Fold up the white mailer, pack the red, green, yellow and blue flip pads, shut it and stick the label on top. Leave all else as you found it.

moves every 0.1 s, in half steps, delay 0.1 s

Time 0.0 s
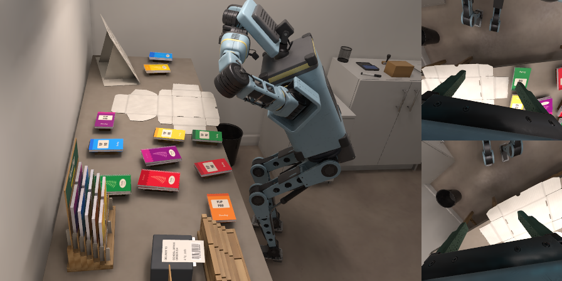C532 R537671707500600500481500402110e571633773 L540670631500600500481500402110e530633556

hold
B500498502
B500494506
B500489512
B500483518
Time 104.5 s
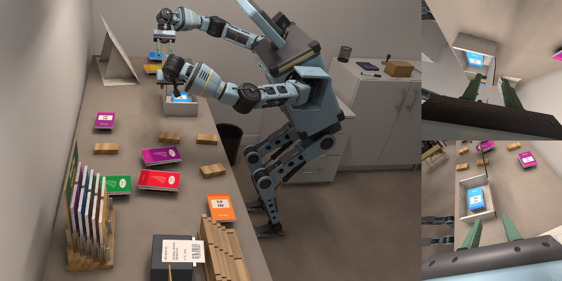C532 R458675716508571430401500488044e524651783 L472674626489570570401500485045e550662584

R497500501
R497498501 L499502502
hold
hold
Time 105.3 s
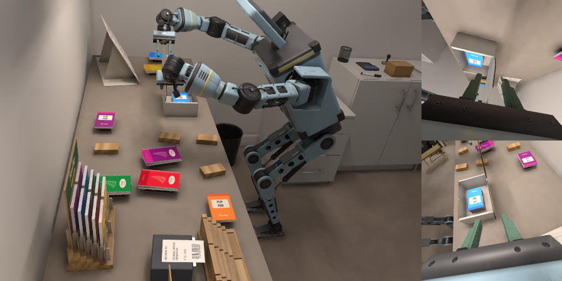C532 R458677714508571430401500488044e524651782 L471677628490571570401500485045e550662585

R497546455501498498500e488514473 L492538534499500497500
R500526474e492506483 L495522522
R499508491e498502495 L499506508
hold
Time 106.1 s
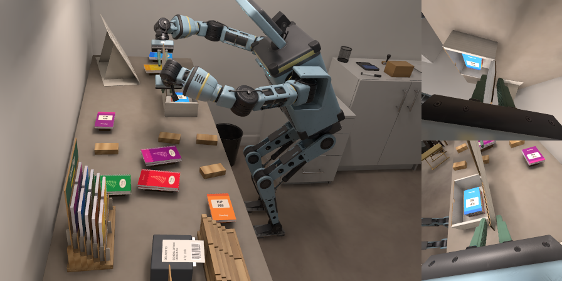C532 R458685706510571430401501487015e521655777 L470683634491571570401502485016e549666586

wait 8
L501498498
hold
hold
R506500502501520498500 L507498499500480500500
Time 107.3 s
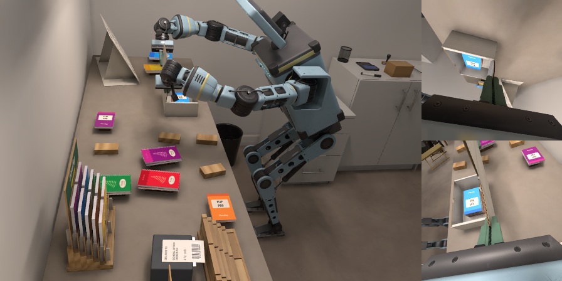C532 R458685706510571430401501487002e521655777 L470683634490571570401501485002e549666586

R514500502501540498500 L514498502498460499500
R522500501502554501500 L521500507499448502500
R522500499501560503500e546458576 L520500509499442502500
R523502497501562503500e544436554 L522500509499438502500e552492444
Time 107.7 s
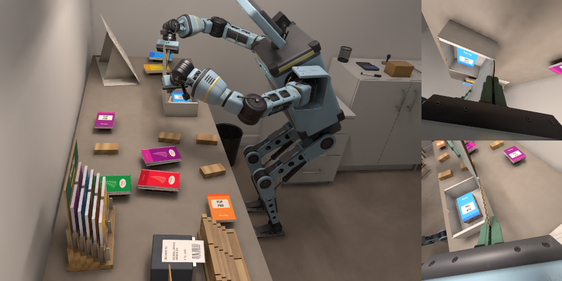C532 R461685706489571430401501517002e526652789 L473683635470571564410501456002e556669576

R522502494501554503500e538432529 L519498511499444502500e542484459
R518502494501546503500 L515498511501454503500e525484476
R513502495502540501500 L510500511500460504500
R513502495502538501500 L510500511498462504500
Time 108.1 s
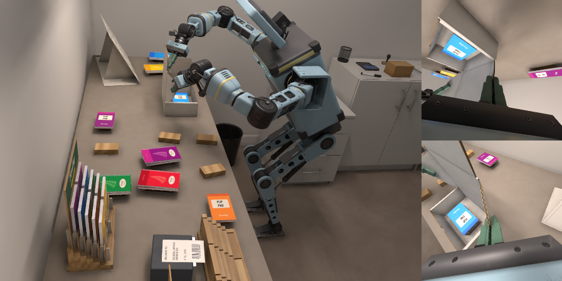C532 R465685705461569439415499553002e534639797 L476683637447570547433499426002e565668567

R515502496502538501500e514446478 L510498511499464502500e497502501
R516504494501538503500e507464479 L510500511500464504500e490516509
R514506493498538504500e497486481 L510502513501462507500e486526513
R512508492498538506500e487506484 L510502513501462509500e481532520
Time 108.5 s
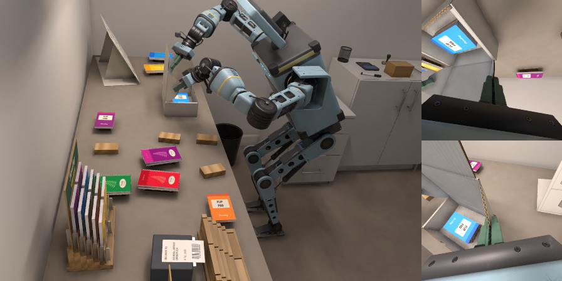C532 R468685703444567451432497574002e538629793 L479684640434568531456498410002e565668567

R513508490498540506500e478522484 L507502514501462509500e476536525
R513508490497540507500e473528477 L507502514502462510500
R514510488496542509500e466534468 L509504515503458512500
R515512485493552512500e460528441 L512506518503448519500
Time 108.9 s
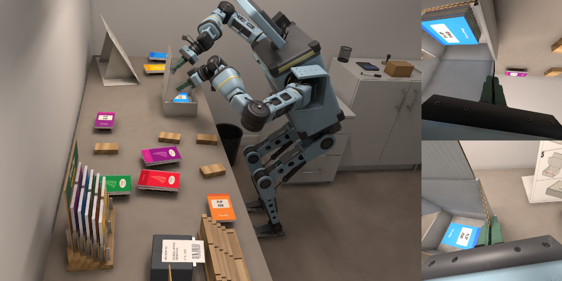C532 R471686701428562467456497590002e534632790 L481685643423563511483497401002e560674572

R516516483488558519500e459520419 L513510521505444524500
R516518487487550525500e466514418 L514512519506452531500
R517522492487536529500 L513516514505466535500
R518526499489522535500 L518520510500480539500
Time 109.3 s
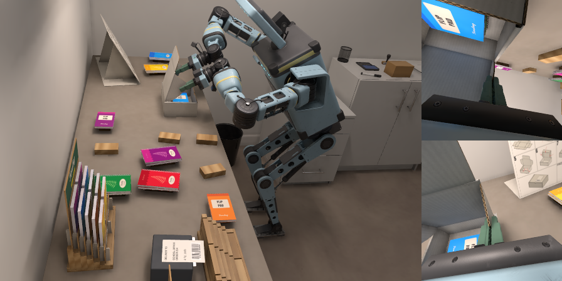C532 R475688697410543492493503600002e525637773 L484688648412544482522503402002e551680584

R518530503492512538500e481526448 L520522504495492541500
R517532507495504541500e485518448 L519524502493500543500
R515530506498502536500e492500438 L515522500492502538500
R508520506499502522500e497492451 L509512499495500522500
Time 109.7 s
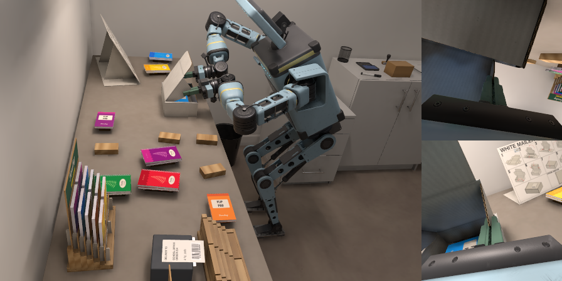C532 R479693697402518493494507600002e522641765 L488693648404519478523506403002e553686584

L503502499499500508500
hold
hold
L500498500500498500520
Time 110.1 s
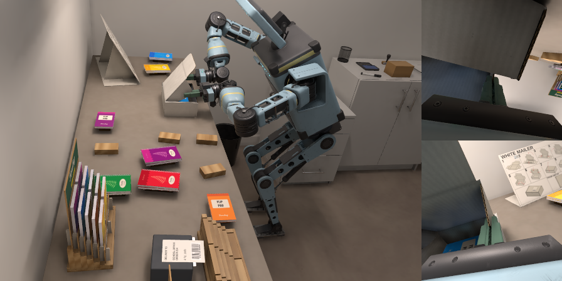C532 R480695697401512492493507599002e522640759 L488694648403513479522506403002e554688583

hold
hold
hold
L506506501501502498500
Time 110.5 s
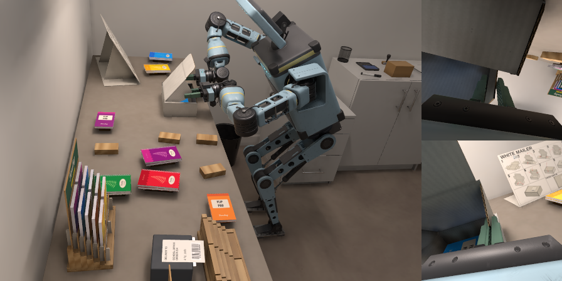C532 R480695697401512493494507600002e522640759 L488693648403512478523506403022e554688584

L526514500498504495500
L544520499498506490500
L547516496499504482500e509496484
L538508482504500471500
